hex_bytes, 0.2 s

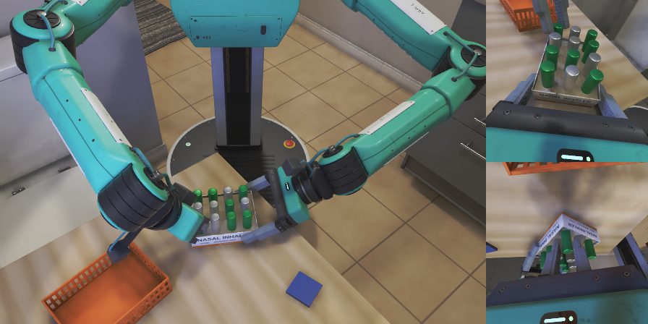R -87 628 428, 31 86 40, -79 0 61, 23. L 2 672 475, -86 50 -11, -13 0 99, 97. Camera 696, 0 74 68, 100 0 0

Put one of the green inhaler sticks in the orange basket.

803800800800800800E3A800800800800800800297
